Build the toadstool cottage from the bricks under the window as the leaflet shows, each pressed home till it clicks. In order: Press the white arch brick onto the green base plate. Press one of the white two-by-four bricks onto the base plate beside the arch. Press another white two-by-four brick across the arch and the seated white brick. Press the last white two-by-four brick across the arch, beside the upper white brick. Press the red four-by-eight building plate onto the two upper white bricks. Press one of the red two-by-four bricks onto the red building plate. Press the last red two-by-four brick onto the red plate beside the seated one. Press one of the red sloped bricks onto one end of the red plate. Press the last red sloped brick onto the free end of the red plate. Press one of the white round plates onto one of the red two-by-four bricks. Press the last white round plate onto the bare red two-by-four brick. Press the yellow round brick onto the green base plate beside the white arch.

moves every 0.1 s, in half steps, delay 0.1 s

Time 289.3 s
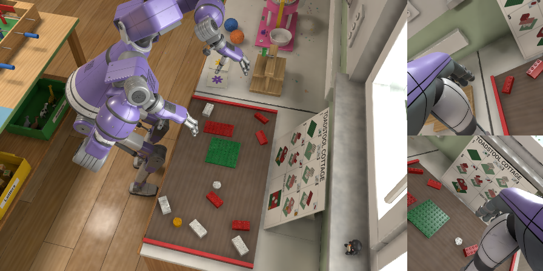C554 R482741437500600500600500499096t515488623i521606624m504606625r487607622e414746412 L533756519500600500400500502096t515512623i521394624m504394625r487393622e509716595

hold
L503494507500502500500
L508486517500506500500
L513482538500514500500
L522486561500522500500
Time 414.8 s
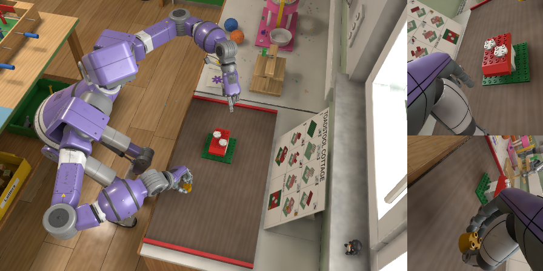C554 R491800418547587488525500597024t515526624i524565626m506565625r490541559e407758359 L531786505500600500472500596056t515502625i515405626m507457574r490460566e479746584

R529494599
R530498598r500501498
R530502595
R530510588
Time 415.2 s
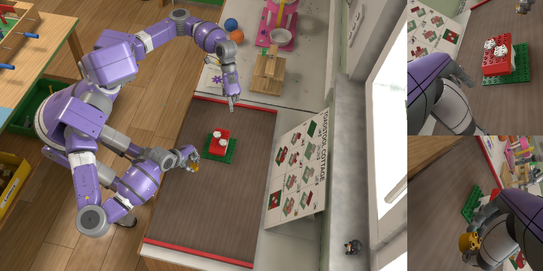C554 R497799440547587488525500597024t515526624i524565626m506565625r490542556e428769366 L531786505500600500472500596056t515502625i515405626m507457574r490460566e479746584

R530518581502502501500
R528524562
R521530543t504529489i497484494m500486494r500501500
R515530525t504528491i498485495
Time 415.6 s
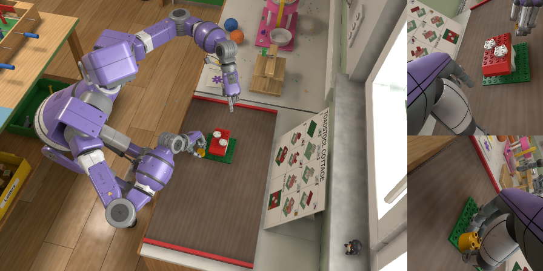C554 R503803455547588488526500597024t515526624i524565626m506565625r490542556e441776376 L531786505500600500472500596056t515502625i515405626m507457574r490460566e479746585

R510526509m499487495
R505516503
Re501496498
hold
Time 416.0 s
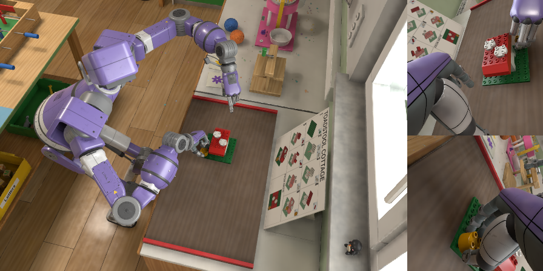C554 R505808458547588488526499597024t515525624i525564626m505565625r490543556e442778377 L531786505500600500472500596056t515502625i515405626m507457574r490460566e479746585

hold
R504500501502500501500
R511502502502502504500
R509504501502502504500
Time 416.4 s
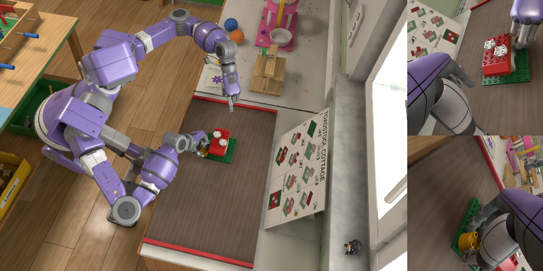C554 R506808458546588489526499597024t515525624i525564626m505564625r490543556e442778377 L531786505500600500472500596056t515502625i515405626m507457574r490460566e479746585

R506506499
R501506498
R500504500
R500504500
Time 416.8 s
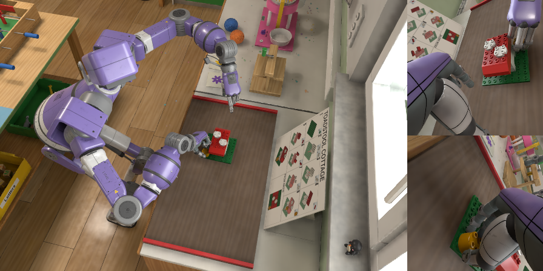C554 R507809458545589489527499596024t515525624i525564626m505564625r490543556e442778378 L531786505500600500472500596056t515502625i515405626m507457574r490460566e479746585

R498502499
R501502498t503530489i497484495m500487494
R503502499t503528490i497485495
R502502501t504532488i497483494m500486493
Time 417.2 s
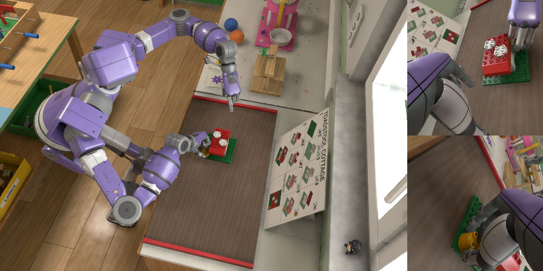C554 R507809458545589489526498596024t515525624i524564626m505564625r490543556e442778378 L531786505500600500472500596056t515502625i515405626m507457574r490460566e479746585

R499504502t504535486i497481493m500484493
R500510500t505539483i496480492m500483492
R503518499
R504524498
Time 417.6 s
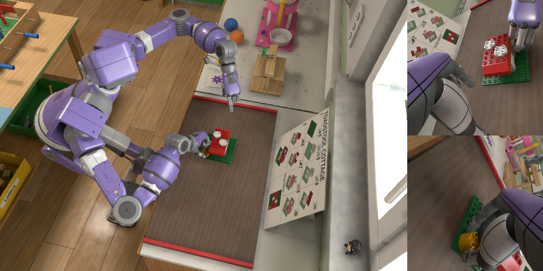C554 R507810458545588489526498596024t515525624i523563625m506564624r490543556e442778378 L531786505500600500472500596056t515502625i515405626m507457574r490460566e479746584

R504528498t505539483i498481493 L502502501
hold
hold
R502520497
R501514498
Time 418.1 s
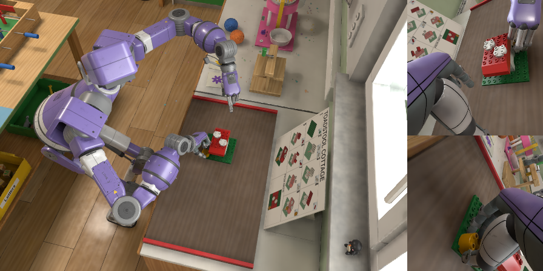C554 R507810458546588490527497596024t515524624i523562625m506563624r490543556e442779378 L530786505500600500472500596056t515502625i515405626m507457574r490460566e479746585

R498510499
R498508499
R498506499
hold
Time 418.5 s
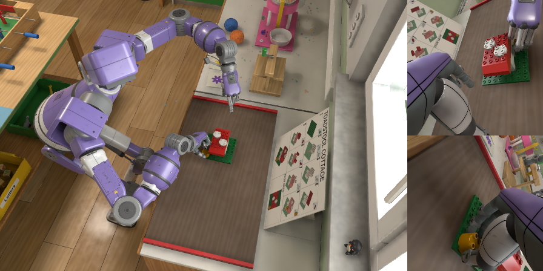C554 R507810458545589489527498596023t515524624i524563625m506563624r490543556e442779378 L531786505500600500472500596056t515502625i515405626m507457574r490460566e479746585

hold
R499510502493500500500
R501514503488500497500
R502518501
R503522499
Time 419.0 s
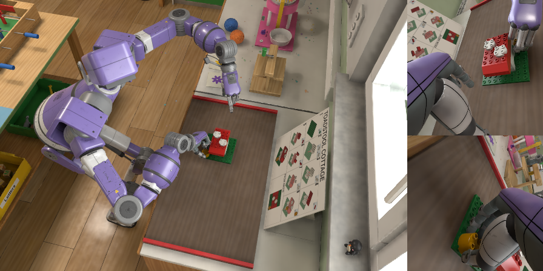C554 R507810458547587486527501596023t515524624i524562624m506562624r490543556e443779379 L530786505500600500472500596056t515502625i515405626m507457574r490460566e479746585

R504528498496500502500
R505530496 L503502499
R505530496492500502500
R505530496488500499500
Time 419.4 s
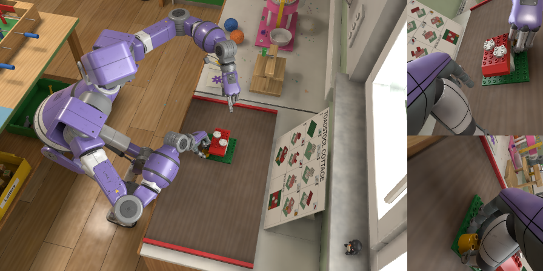C554 R507810459548587486527501596023t515523624i523561624m506561624r490543556e443779379 L530786505500600500472500596056t515502625i515405626m507457574r490460566e479746585

R505530496487500498500
R505530496488500499500
R505530496490500500500
R504530493493502503500
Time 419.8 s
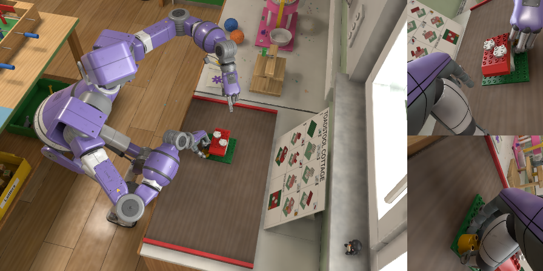C554 R507810459550585482526505596023t516522625i523560623m506560623r490543556e444779380 L530786505500600500472500596056t515502625i515405626m507457574r490460566e479746585

R504530493499502504500
R506528492503500507500
R504522493503500507500
R502514494501500506500
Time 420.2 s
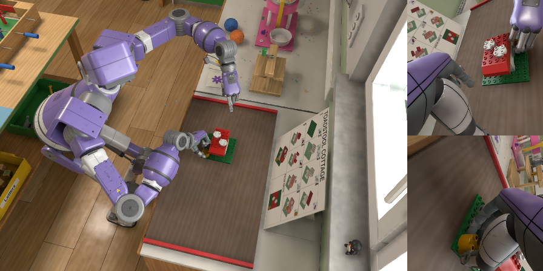C554 R507810459548586484526503596023t516522625i523560623m506560623r490543556e444779379 L530786505500600500472500596056t515502625i515405626m507457574r490460566e479746585

R501510496
R499508497499500502500
hold
R498508499
hold
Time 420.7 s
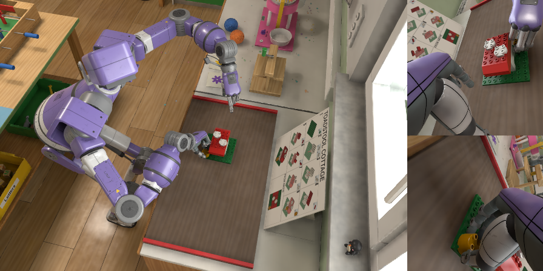C554 R507810458547587485527502596024t516523625i524561624m506561624r490543556e443779379 L531786505500600500472500596056t515502625i515405626m507457574r490460566e479746585

hold
Rt501522494i499491497m500493497
Rt500501500i500499500m500499500
Rt500499500i500501500m500501500
Rt500499500i500502501m500502500
R499508497t500499500i500503501m500502500
Rt500499500i500505501m500502500
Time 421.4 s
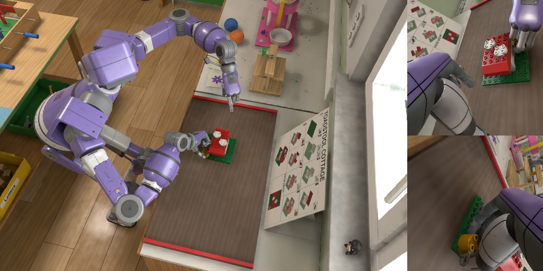C554 R507810459547587485526502596028t516519625i523561624m506564624r490543556e443779379 L531786505500600500472500596056t515502625i515405626m507457574r490460566e479746585

Rt500495499i501513501m500509500r500499504
Rt500497500i501517502m500510501r500499505
Rt500499500i501520502m500508501r500499505
Rt499502500i501521502m500504501r500499505
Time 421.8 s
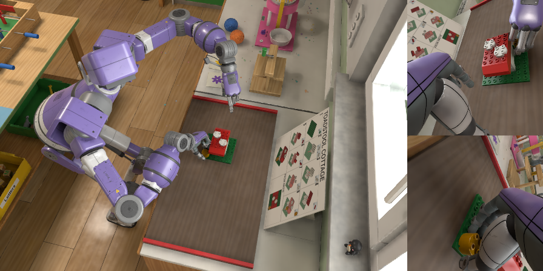C554 R507810458547587485526503596038t516516625i523565623m506573625r490542561e443779379 L531786505500600500472500596056t515502625i515405626m507457574r490460566e479746584

Ri502522502r500499504
Ri502523502r500499503
R497504505497500493500i503524502
R490498508493500478500i504524502r500499502
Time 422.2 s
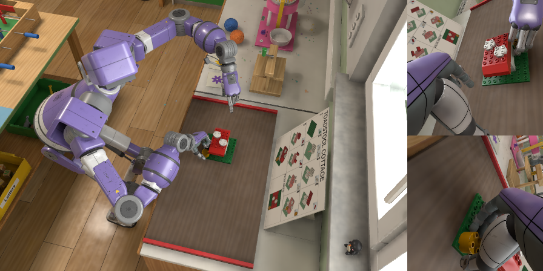C554 R507810458549586484526503596044t515518624i523579625m507575625r490541565e443779379 L531786505500600500472500596056t515502625i515405626m507457574r490460566e479746585

R486490507491500467500i503509501
R483484508490498464500i501501501
R484482506489498463500i500495501
R485482504489500463500i499489500
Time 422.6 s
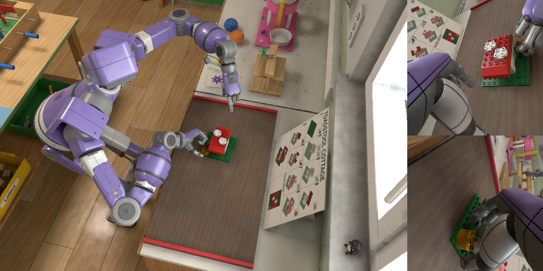C554 R504806459568570479526503596048t515518624i525586626m506575625r490540567e439783378 L531786505500600500472500596056t515502625i515405626m507457574r490460566e479746585

R493486510492500473500i499490499
R510492517496500488500i499493499
R521498522e524502518
R524500521
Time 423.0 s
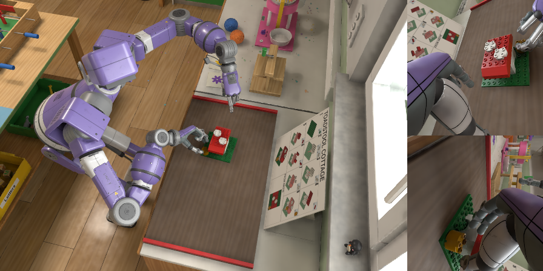C554 R506804462577560477527503596043t515518624i524576625m506575625r490540567e439786381 L531786505500600500472500596056t515502625i515405626m507457574r490460566e479746585

R519502518
R509510508
R502514501
R501516498m500502501
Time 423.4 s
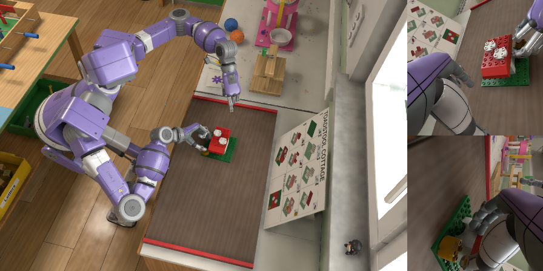C554 R508805465577560477527503596042t515518624i524576625m506575625r490540567e441787384 L531786505500600500472500596056t515502625i515405626m507457574r490460566e479746585

R503516499
R504518498
R504518498
R505518496500500500500t503501500
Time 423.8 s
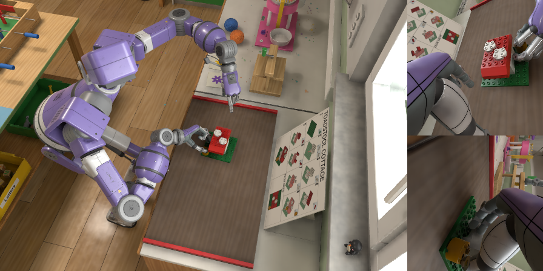C554 R508808465577560477527503596043t511517624i524576625m506575625r490540567e440789384 L531786505500600500472500596056t515502625i515405626m507457574r490460566e479746585

R505516496t505501500m500502500
R505514496t508501500
R505510496t510501501
R504504498t511501501m500501501
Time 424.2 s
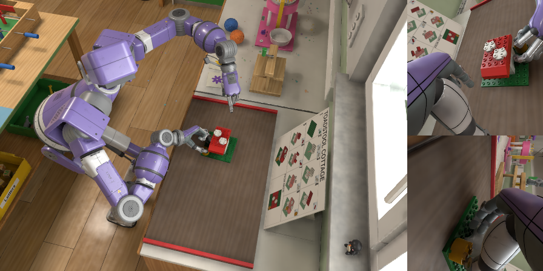C554 R508809465577559477527503596043t509518623i524576625m506576625r490540567e440789384 L531786505500600500472500596056t515502625i515405626m507457574r490460566e479746585

R501500498t512502502
R501500498t512502501
R501496498t512502501
R501488498
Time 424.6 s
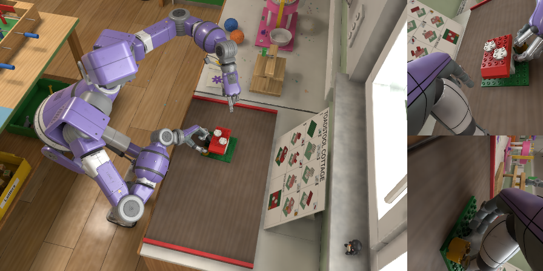C554 R508807464577559477526504596043t514518625i524576625m507576626r490540567e441788384 L531786505500600500472500596056t515502625i515405626m507457574r490460566e479746585

R500484500t510502500m499499500
R500484500
R490488491t502501500
R470496473t498500500
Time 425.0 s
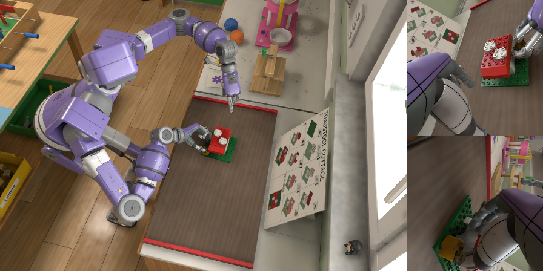C554 R507804464577560477527503596041t523520625i524576625m506576626r490540567e441787383 L531786505500600500472500596056t515502625i515405626m507457574r490460566e479746585

R465500469t493499500
R482500483t493499500
hold
hold
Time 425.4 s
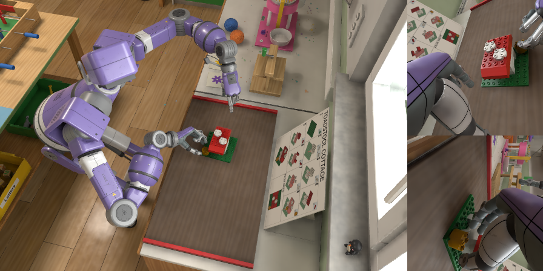C554 R503804460577560477527503596042t516519625i524576625m506576626r490540567e436786379 L531786505500600500472500596056t515502625i515405626m507457574r490460566e479746585

hold
R497500501
R498498503
R509498516
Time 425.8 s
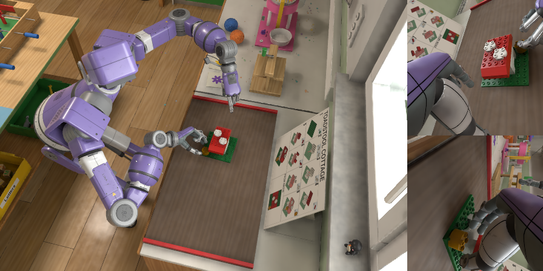C554 R503804460577560477527503596042t516519625i524576625m506576626r490540567e436786379 L531786505500600500472500596056t515502625i515405626m507457574r490460566e479746585

R521498526
R527500535
R525502534e536504529
R515506520
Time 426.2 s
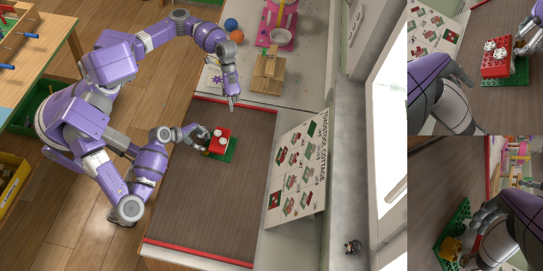C554 R508804466577560477527503596042t516519625i524576625m506576626r490540567e443788385 L531786505500600500472500596056t515502625i515405626m507457574r490460566e479746585

R506510506
R500514500
R500514500
R500516500
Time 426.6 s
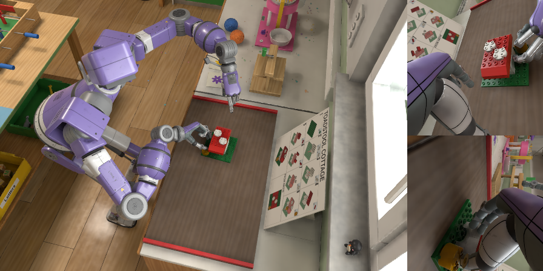C554 R508807467577560477527503596042t516519625i524576625m506576626r490540567e443789386 L531786505500600500472500596056t515502625i515405626m507457574r490460566e479746585

R501518498
R504518498
R504518498t503500500
hold
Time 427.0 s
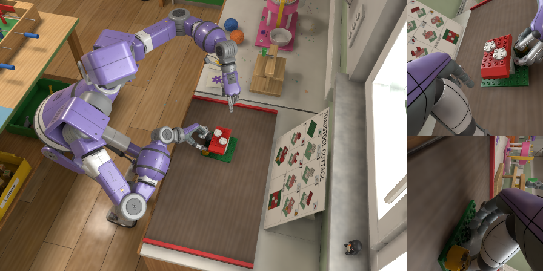C554 R508809467577559477527503596042t510518624i524576625m506576626r490540567e442790386 L530786505500600500472500596056t515502625i515405626m507457574r490460566e479746585

Rt507500500
R505504496t509500500
R503500495t510500500
R501498498t510500501
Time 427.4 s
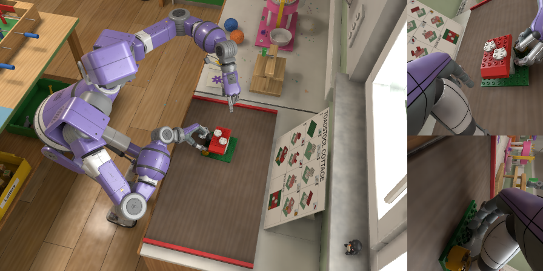C554 R508808467577559476527503596042t512519623i524576625m506576626r490540567e442790386 L531786505500600500472500596056t515502625i515405626m507457574r490460566e479746585

R498498499t510500501
R497490501
R497484501
R497482501t506499500
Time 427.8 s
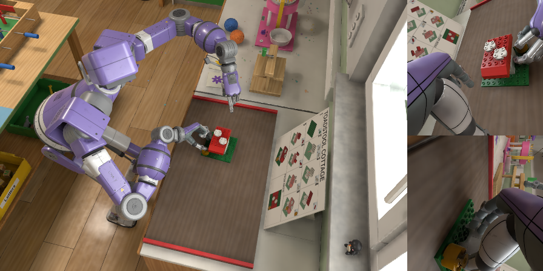C554 R508806467577560477527503596042t519518624i524576625m506576626r490540567e443789386 L531786505500600500472500596056t515502625i515405626m507457574r490460566e479746585

R497484498
R490490486t499500500
R480498472t495500500
R475502466t494500500
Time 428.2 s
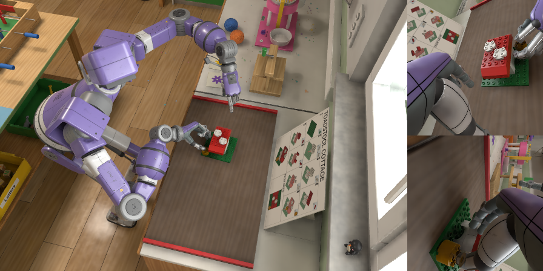C554 R506804464577560477527503596042t519518624i524576625m506576626r490540567e441787383 L531786505500600500472500596056t515502625i515405626m507457574r490460566e479746585

R474500468
R483500482
hold
hold
